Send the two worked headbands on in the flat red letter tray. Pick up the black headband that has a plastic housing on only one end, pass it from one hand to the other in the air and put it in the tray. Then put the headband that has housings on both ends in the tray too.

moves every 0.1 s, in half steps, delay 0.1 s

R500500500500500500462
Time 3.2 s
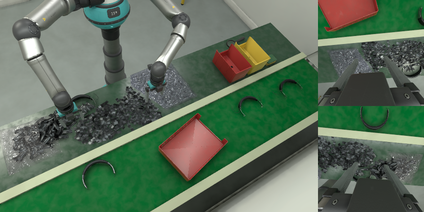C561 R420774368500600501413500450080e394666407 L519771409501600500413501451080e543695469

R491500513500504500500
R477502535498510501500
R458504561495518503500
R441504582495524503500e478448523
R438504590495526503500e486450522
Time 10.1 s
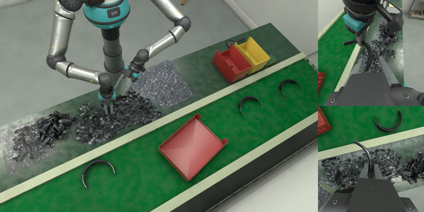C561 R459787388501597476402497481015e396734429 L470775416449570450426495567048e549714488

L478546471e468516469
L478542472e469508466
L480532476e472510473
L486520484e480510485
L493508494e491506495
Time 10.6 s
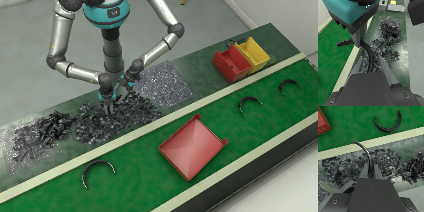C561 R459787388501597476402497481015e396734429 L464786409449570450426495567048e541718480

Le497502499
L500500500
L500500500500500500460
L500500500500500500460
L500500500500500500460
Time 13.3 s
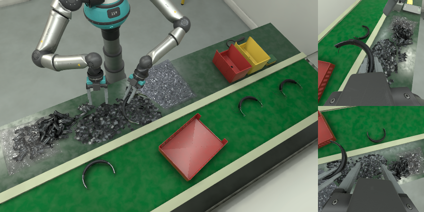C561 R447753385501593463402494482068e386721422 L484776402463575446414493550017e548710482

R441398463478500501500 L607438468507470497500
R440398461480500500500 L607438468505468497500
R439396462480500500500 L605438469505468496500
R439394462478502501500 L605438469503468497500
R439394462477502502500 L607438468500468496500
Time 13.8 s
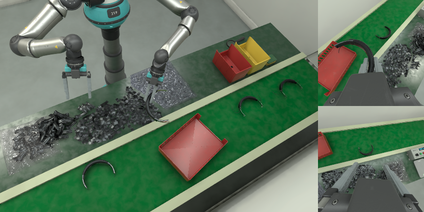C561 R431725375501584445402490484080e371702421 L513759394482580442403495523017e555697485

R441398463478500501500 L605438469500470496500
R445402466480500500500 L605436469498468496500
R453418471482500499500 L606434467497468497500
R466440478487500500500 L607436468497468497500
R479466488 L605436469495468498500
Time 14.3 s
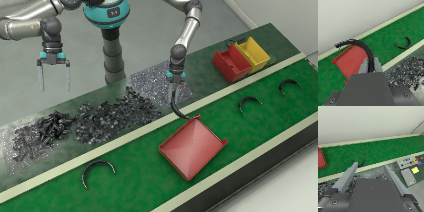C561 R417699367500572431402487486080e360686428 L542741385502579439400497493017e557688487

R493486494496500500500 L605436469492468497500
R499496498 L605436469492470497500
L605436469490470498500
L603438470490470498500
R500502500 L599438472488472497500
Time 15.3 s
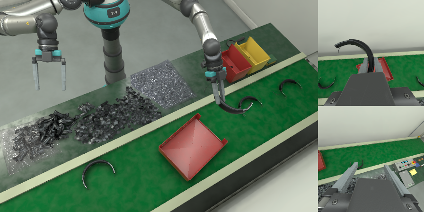C561 R415696366500570429402487486080e357682430 L587714372532570437413495450017e550677475

hold
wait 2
R500502500 L500502500
R500506500e504514494 L500508500e501502502
R500512500e506522493 L500514500e501510502
R500520500e503524497 L500520500e501520502
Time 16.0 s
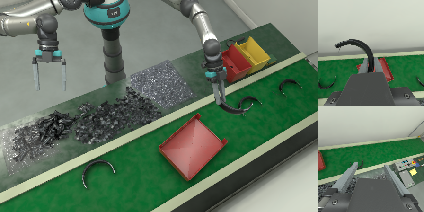C561 R415698366500571429402487486080e358683430 L588715372533570437413495450017e550677475

R500526500e502526499 L500524500e501526502
R498532501e500528500 L500530500e501530502
R500538500e497526503 L500538500e501534502
R500544500e494522507 L500546500e501538502
R500542500e497526503 L500542500e501538502
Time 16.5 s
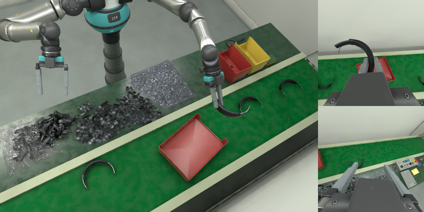C561 R415706366500571429402486486080e357690430 L588723372533570437413495450017e550685475

R498538501e500534500 L500538500e501538502
R500536500e501538497 L499534498e500538500
R500534500e503536497 L499532498e500534500
R500532500e502530499 L500530500e500532500
R498530501e500528500 L500530500e501530502
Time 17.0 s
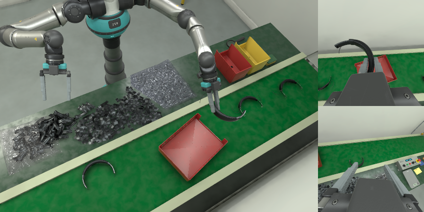C561 R415716366500571429402486486080e357699431 L588733372533570436413495450017e550695475

R498530501e501532497 L500530500e501530502
R500530500e503532497 L500530500e501530502
R500530500e503532497 L500530500e501530502
R500532500e502530499 L500532500e500534500
R500532500e501530497 L500530500e501532502
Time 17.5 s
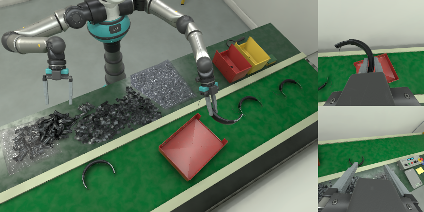C561 R415725366500571429402486486080e357708431 L588742372533570436413495450017e550703475

R500530500e501530497 L500530500e501530502
R500532500e500530500 L500532500e501532502
R498534501e502532499 L500532500e501532502
R500532500e501532497 L500530500e501532502
R500530500e501530497 L500530500e500530500
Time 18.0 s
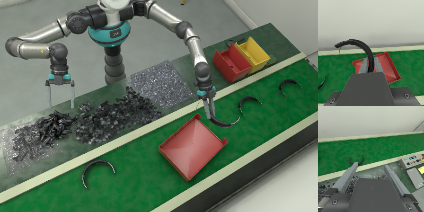C561 R415733366500571429402486486080e357717431 L588750372533570436413495450017e550712475

R500534500e502532499 L500536500e500534500
R498538501e500534500 L500536500e501536502
R500538500e500536500 L500538500e501538502
R500534500e501534497 L500534500e501536502
R500532500e503534497 L500532500e500534500
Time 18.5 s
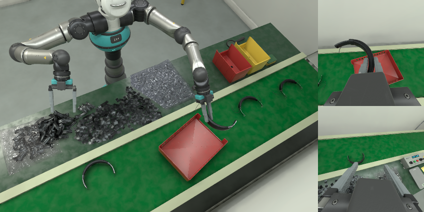C561 R415743366500571429402486486080e357726431 L588760372533570436413495450017e550722475

R500536500e502534499 L500536500e500534500
R500536500e501534497 L500534500e500534500
R500536500e501536497 L500534500e500536500
R498540501e500538500 L500540500e501540502
R498542501e502542499 L500542500e500542500
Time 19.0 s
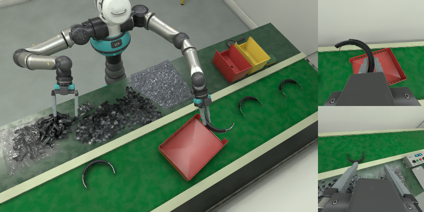C561 R415753366500571429402486486080e357736431 L588770372533570437413495450017e550731475

R500542500e501544497 L500542500e501544502
R500540500e503544497 L500540500e500542500
R500542500e501542497 L500542500e500542500
R500544500e501542497 L500542500e500542500
R500546500e500542500 L500546500e501546502
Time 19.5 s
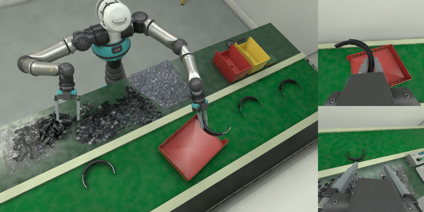C561 R415765366500571429402486486080e357747431 L588782372533570437413495450017e550743475

R500544500e502544499 L500544500e501546502
R500542500e501544497 L500542500e500542500
R500542500e501542497 L500542500e500542500
R498542501e501544497 L500542500e500544500
R498544501e501544497 L500544500e500544500
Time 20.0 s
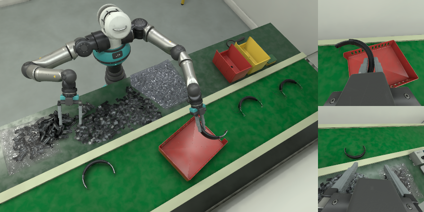C561 R415777366500571429402486486080e357759431 L588794372533570437413495450017e550755475

R500548500e502544499 L500546500e501546502
R500544500e501542497 L500544500e501544502
R500542500e501544497 L500542500e500542500
R500540500e503546497 L500540500e500542500
R500536500e506548493 L500536500e500540500
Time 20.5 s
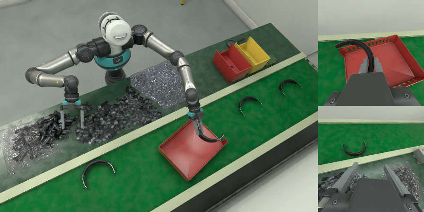C561 R415789366500571429402486486080e357772431 L588806372533570437413495450017e550767475

R500530500e507548490 L500530500e500536500
R500524500e506536493 L500522500e500528500
R500518500e503520497 L500516500e501518502
R498512501 L500510500
L500506500
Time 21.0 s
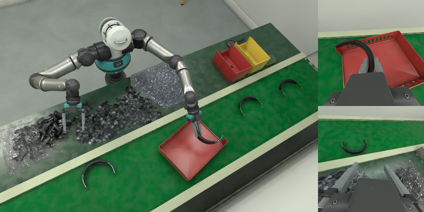C561 R415795366500571429402487486080e358782430 L588812372533570436413495450017e550776475

hold
hold
hold
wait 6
L500504500
L500524500
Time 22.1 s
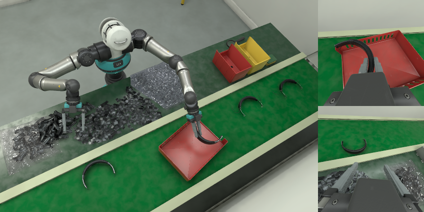C561 R415796366500571429402486486080e357781431 L588813372533570437413495450017e550776475

L502548499
L502566499
L500572500497500499500
L500564500
L500550500
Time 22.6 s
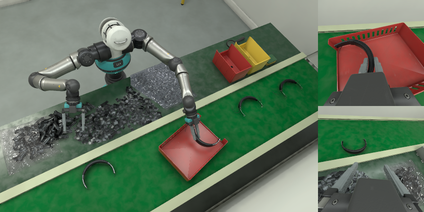C561 R415796366500571429402487486080e357781431 L588826372533570436413495450017e551782475

R500500500 L500538500
L500530500501500502516
L500516500
L497504499500500500500
hold
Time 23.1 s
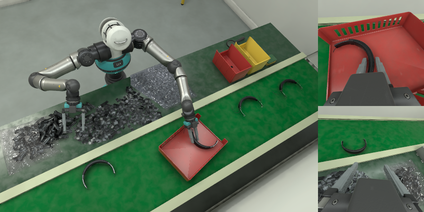C561 R415796366500571429402486486080e357781431 L588836372532570436413495450031e550787475

hold
hold
R508512479502508499462 L500474500
R519526456503518497500 L500446500
R532542430505526496500 L499416498
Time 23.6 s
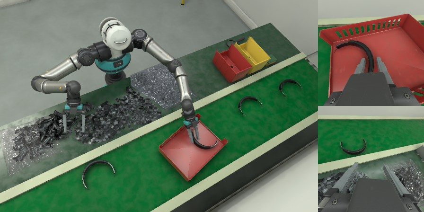C561 R415797364499571429402487488078e360786428 L588834372533570436413495450033e550786475

R538548416504532494500 L491396504502504499514
R545554407502536495500 L461398511504512500500
R546556404500536496500 L429412517505518502500
R543552407498536496500 L409426522505524502500
R538548414496534495500 L397434525507528501500
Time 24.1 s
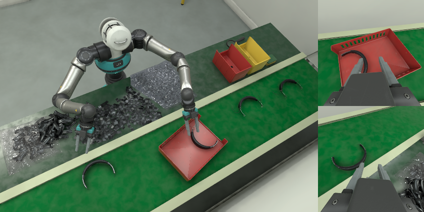C561 R427811339481574435402493521042e387800411 L577807374526571435409496459047e553774479

R531538433497524497500 L394438527507528501500
R519524456497516497500 L394436527505528502500
R510512478 L395440526503528503500
R503504492497502499500 L405446524503526501500
L426458516501520502500
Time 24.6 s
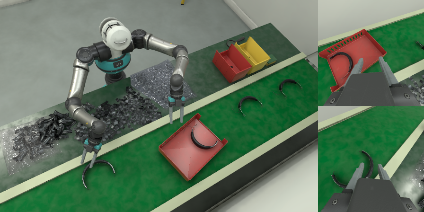C561 R433818326472574438407496537042e406801406 L552791381510574433402496481047e555765485

L450472510501514502500
L474486505501508502500
hold
hold
hold
hold
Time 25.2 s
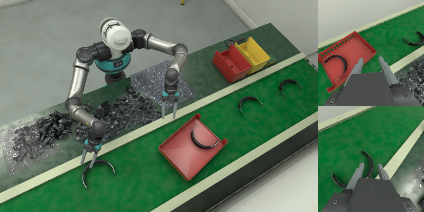C561 R433818326472573438407496537042e405801406 L540784384502574433400496492047e555762485

R495518494
R490536487
R485550483500498500500e487514506
R486554480498496501500e485514507
R487550482
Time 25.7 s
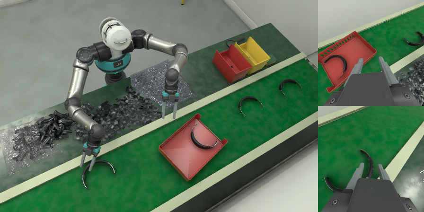C561 R431826323473573438407496536042e404803407 L540784384502574433400495492047e555762485

R490538483
R492532484
R495526485
R498514492
R499504498
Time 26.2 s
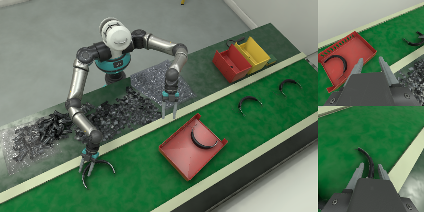C561 R428836318473573437407496536042e404806408 L540784384502574433400496492047e555762485

hold
R500500500500500500460
R500500500500500500460
R500500500500500500463
hold
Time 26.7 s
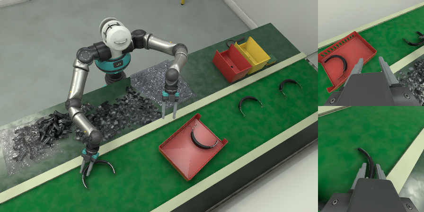C561 R428836318473573437407496535024e404806408 L540784384502574433400496492047e555762485

hold
hold
hold
hold
R503474501 L477496506500506500500
R508446503 L449490513500514500500
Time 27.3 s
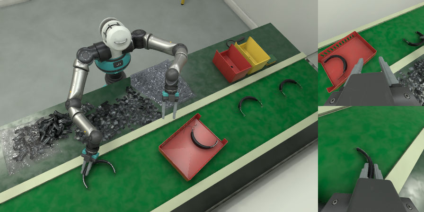C561 R428836318473573437407496535016e404806408 L540784384502574433400496492047e555762485

R520418510504494498500 L419482520498522501500
R536408521506486499500 L397480525496528502500
R557420533511474499500 L385478529496530500500
R575444543515464500500 L384476529494532501500
R580458545515458500500e512476492 L385478529494530501500
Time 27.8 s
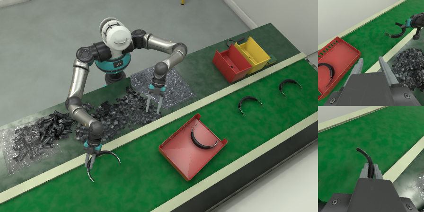C561 R436816323480576438403495525016e406799405 L517780389488573432401496513047e554761485

R581462546513456499500 L395478526494528501500
R579464547509454496500 L419482520495522503500
R582462548506454495500 L447490514496514502500e493492494
R582462548505454496500 L475496507498506501500e498494501
R581462546503456497500 Le501498502
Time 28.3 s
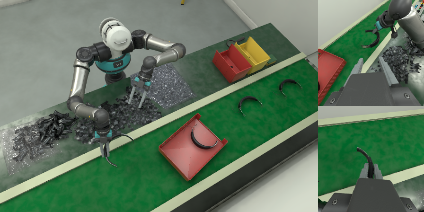C561 R460804337509582443402496478016e410794404 L492775396472569433406496535047e551758482

R583460546500456496500
R581460546497454495500
R581460546494454492500
R579460547491456491500
R576460546490458492500
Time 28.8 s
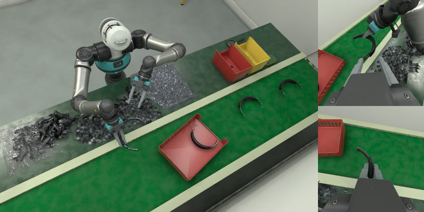C561 R483794350536579451420499439016e416792403 L492775396472569433406496535047e551758482

R570464542489462494500
R554472532490472493500
R536482521493482494500
R518492509497490497500
hold
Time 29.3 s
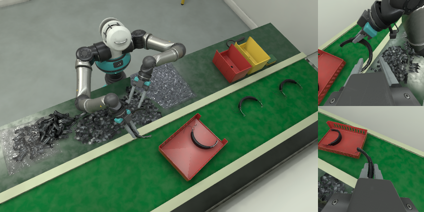C561 R497786358553573456439496421016e422790403 L492775396472569433406496535047e551758482

hold
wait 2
L495518485
L490536469
L488544459
L489540461
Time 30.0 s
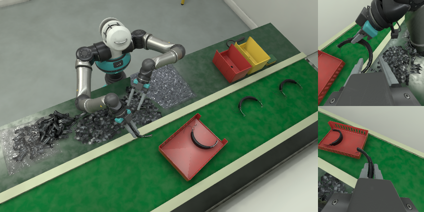C561 R497786358553573456440496420016e422791403 L491779392472569433406496535047e550760479

L488534468498500501500
L488526475
L495516485
hold
hold
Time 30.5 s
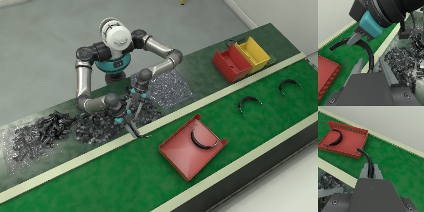C561 R497786358553573456440496420016e422791403 L488787384472568433407496535047e547764474

L501498502500500500460
L500498500500500500460
L500498500500500500460
L500500500500500500466
hold
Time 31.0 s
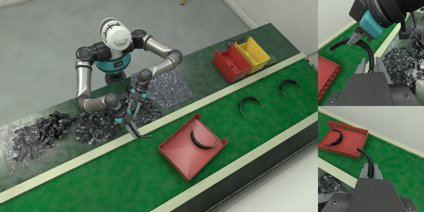C561 R497786358553573456440496420016e422791403 L488787384472568433407496535025e547764474

hold
hold
hold
R500498500500500500526
hold
L500500500
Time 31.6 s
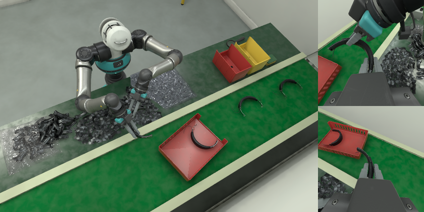C561 R498786358553573456439496421022e422791403 L488787384471568433407496535016e547764474

hold
hold
hold
R494492505
R481476516
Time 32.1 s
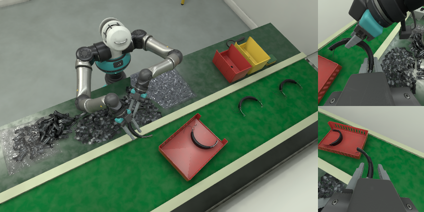C561 R497786358553573456440496420042e422790403 L488787384472568433406496535016e547764474

R464458521 L512504497500498500500
R443444520e464468494 L532512488502492499500
R427450505500498500538e447468496 L560522477504486498500
R417470479 L584530468504480498500
R428488467 L601536462504474500500
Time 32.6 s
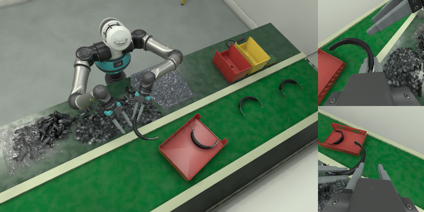C561 R483774362553572456440496420048e414785402 L497790381477570432404496528016e548765475

R447496472 L608536461504472500500
R467498482 L610536460504472498500
L609538459501472497500
L609538459499472498500
R500500500 L610538460499472498500
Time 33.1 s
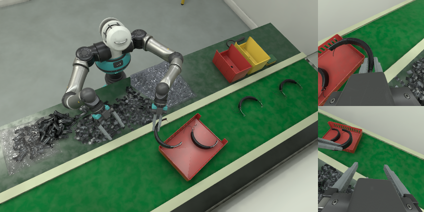C561 R473773356553573457440496420080e406784403 L527800370495572431400496503016e549770475

L610536460497472499500
L609536459495472498500
L605534460495472498500
L600532463495474498500
L582526469495478498500
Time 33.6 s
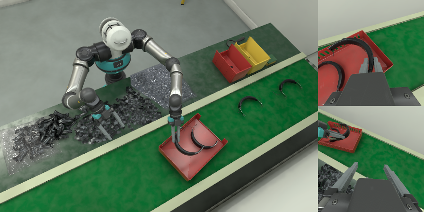C561 R473773356553573457440496420080e406784403 L556811359513571430403496477016e545775469

L560518477495484498500
L535510484496490500500
hold
L501500497
hold
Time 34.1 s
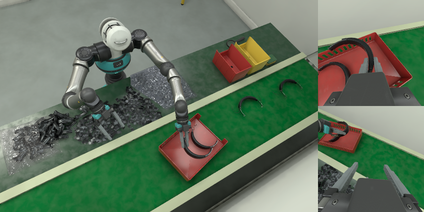C561 R473773356553573457440496420080e406784403 L568814355521569430406495467016e537778462

hold
hold
L499520503
L497544503
L499564503499500498500
L500568500
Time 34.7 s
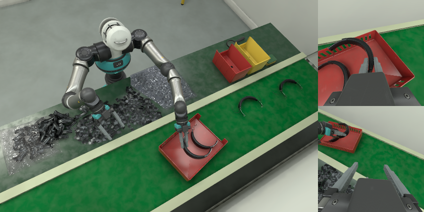C561 R473773356553573457440496420080e406784403 L567817356521569430406495467016e539780463

L500560500
L500546500
L500534500
L500526500500500500518
L500514500
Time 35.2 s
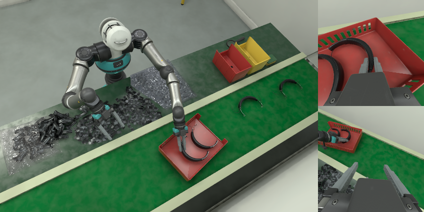C561 R473773356553573457440496420080e406784403 L567834356521568430405496468016e538787463

L500506500
hold
hold
hold
L500472500
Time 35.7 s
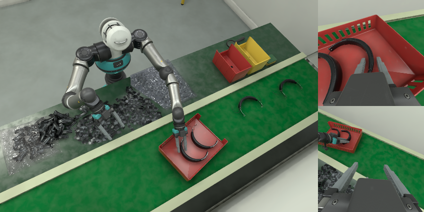C561 R473773356553573457440496420080e406784403 L567836356521568430405496468034e537788463

L499440503
L498410510
L491398518502500499540
L482412537502500499540
L474440558501500502540
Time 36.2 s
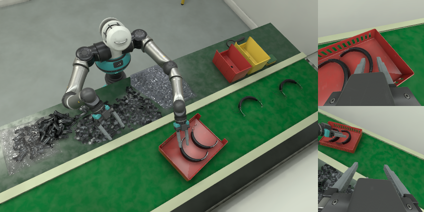C561 R473773356553573457440496420080e406784403 L566818357522568430406497467034e542779466

L471452571501500502536
L463450581
L460450585
L470462569
L479476545
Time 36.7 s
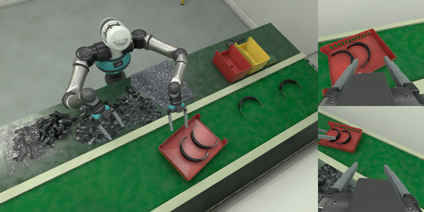C561 R473773356553573457440496420080e406784403 L558803377522568430406496467079e556771485

L488490521
hold
hold
hold
hold
